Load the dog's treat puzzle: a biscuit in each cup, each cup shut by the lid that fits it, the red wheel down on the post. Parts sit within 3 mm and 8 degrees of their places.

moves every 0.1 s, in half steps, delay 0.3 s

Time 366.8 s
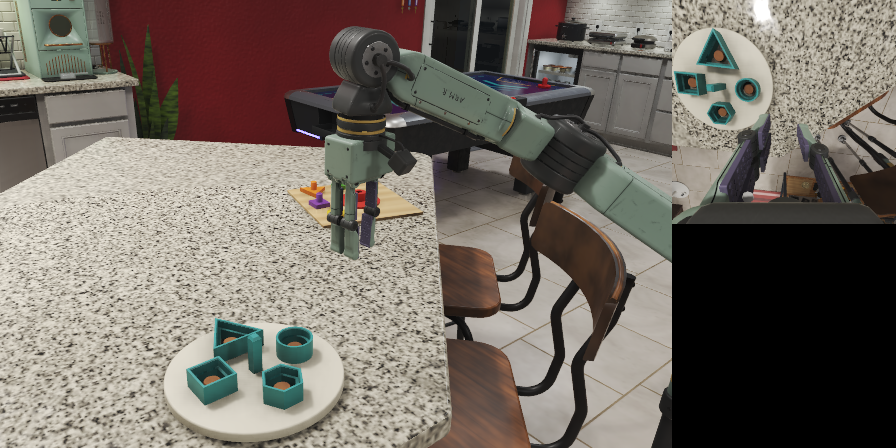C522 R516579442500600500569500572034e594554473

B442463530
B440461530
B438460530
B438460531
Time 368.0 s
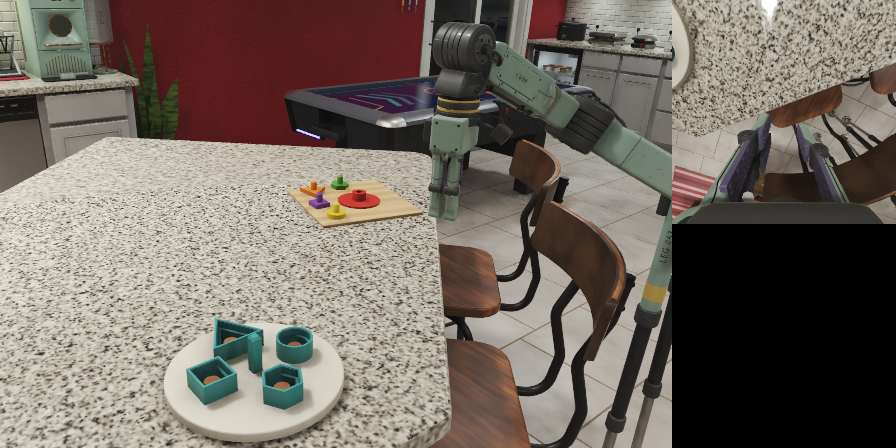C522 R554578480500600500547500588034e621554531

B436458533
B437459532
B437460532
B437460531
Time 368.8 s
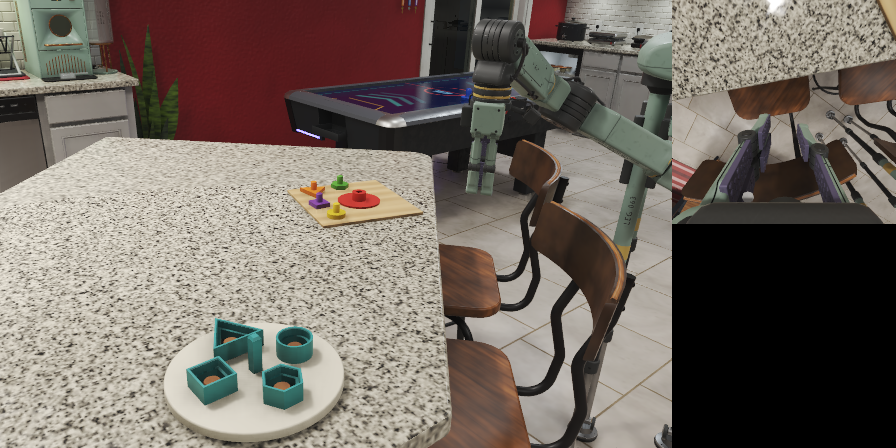C522 R573579509500600500530500595034e630554569

B444464528
B445465528
B446466528
B449468526
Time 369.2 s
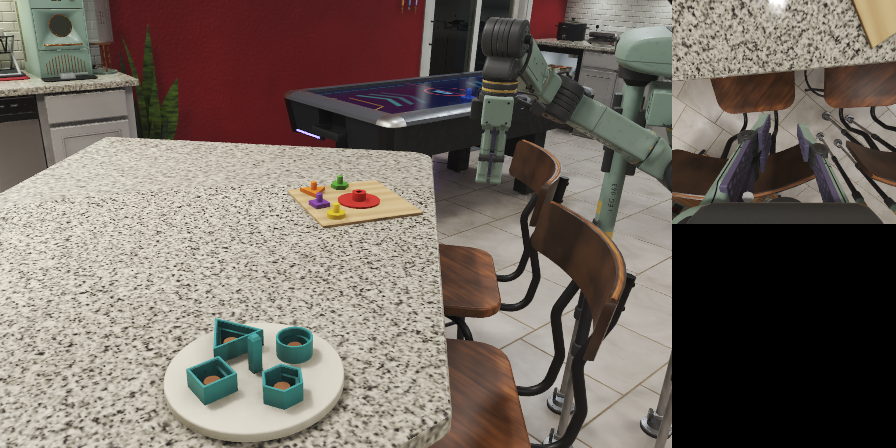C522 R581578528500600500520500598034e631554595

B451469524
B452469524
B453470523
B456473521
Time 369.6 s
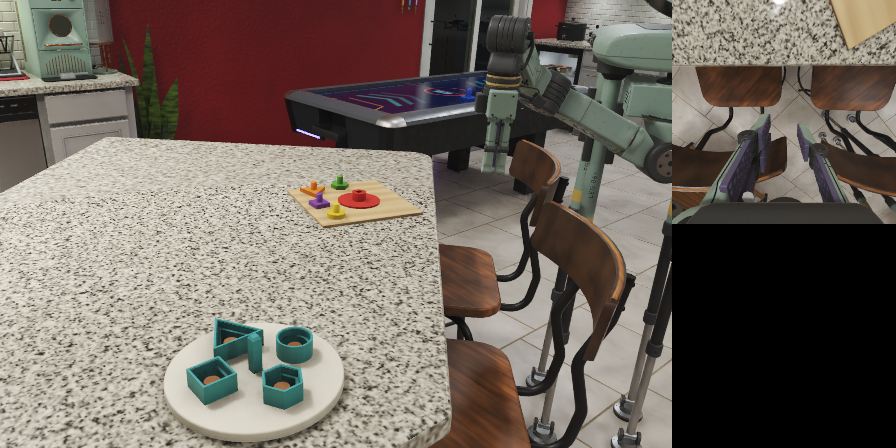C522 R586578542500600500512500599034e631554613

B459475521
B462476520
B464477518
B466478517
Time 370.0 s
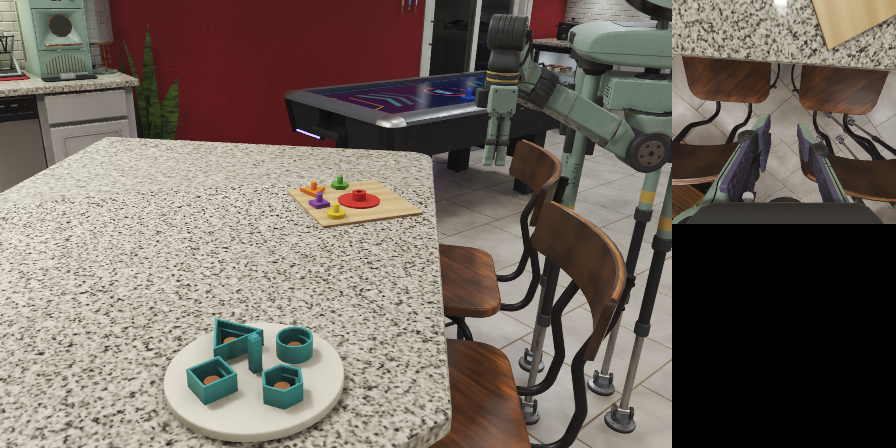C522 R589579555500600500505500600034e629554629

B469481515
B472483514
B475484513
B478486511
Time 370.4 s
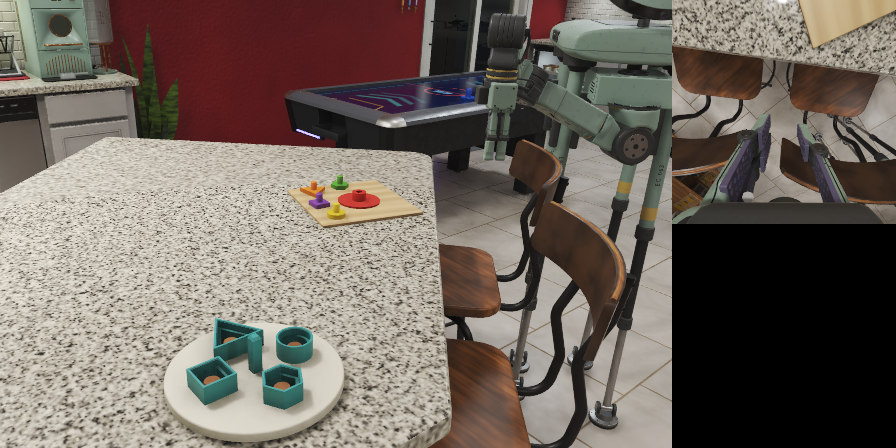C522 R591578564500600500501500600034e628554638

B480488509
B483490508
B486492507
B489494506
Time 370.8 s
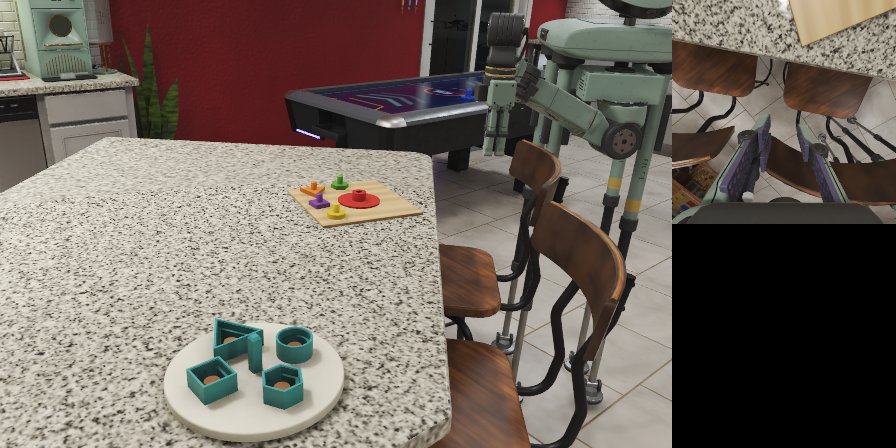C522 R592579572500600500496500600034e626554649

B492495504
B496497502
hold
hold
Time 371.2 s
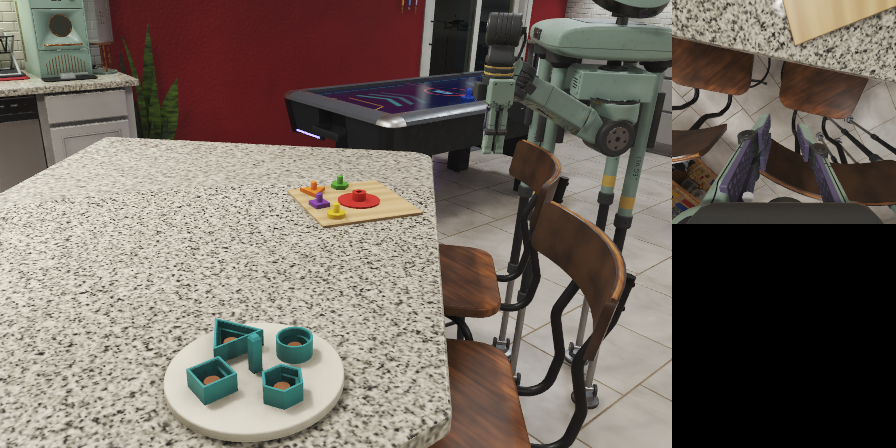C522 R593579576500600500494500600034e625554652

hold
hold
hold
B500498495
